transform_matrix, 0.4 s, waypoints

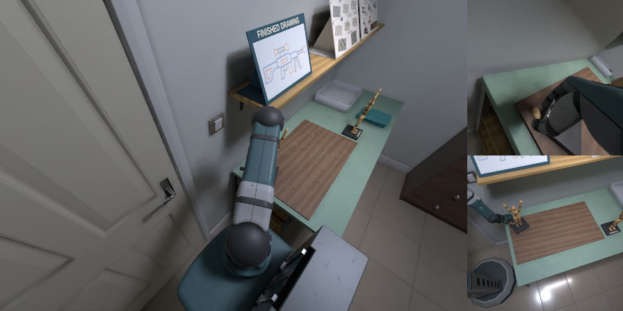R 344 -431 50, 6 6 -100, 43 -90 -3, 19, tips 15 23 124, 15 70 125, 6 43 75. Base. Head -46 49. Camera -5 117 944, 46 -47 -75, -72 -70 0
matrix: 0.902 0.427 0.057 0.344 0.425 -0.904 0.056 -0.431 0.075 -0.026 -0.997 0.050; gripper: 0.019; thumb: 0.015 0.023 0.124; index: 0.015 0.070 0.125; middle: 0.006 0.043 0.075
base: 0.000 0.000 0.000
head: -0.799 0.850

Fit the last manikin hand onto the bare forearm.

matrix: 0.921 0.377 0.097 0.349 0.371 -0.926 0.072 -0.439 0.117 -0.030 -0.993 0.047; gripper: 0.020; thumb: 0.016 0.023 0.124
head: -0.797 0.850
